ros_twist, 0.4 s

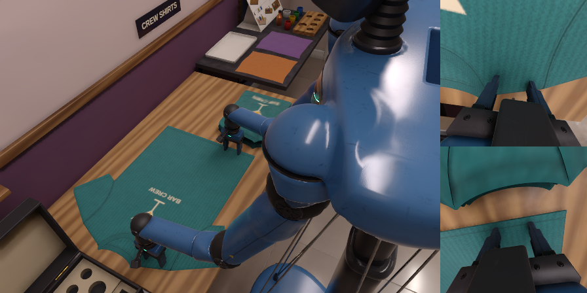R 499 -414 21, 0 0 -100, -100 4 0, 58. L 525 202 20, 0 0 -100, -100 4 0, 58. Base. Camera 30 598 1144, 33 -63 -70, -90 -44 -3

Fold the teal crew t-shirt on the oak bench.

right_twist: {linear: {x: 0.002, y: 0.001, z: -0.021}, angular: {x: 0.00, y: 0.00, z: 0.00}}
right_gripper: {position: 0.058}
left_twist: {linear: {x: -0.001, y: 0.000, z: -0.018}, angular: {x: 0.00, y: 0.00, z: 0.00}}
left_gripper: {position: 0.058}
cmd_vel: {linear: {x: 0.000, y: 0.000}, angular: {z: 0.000}}
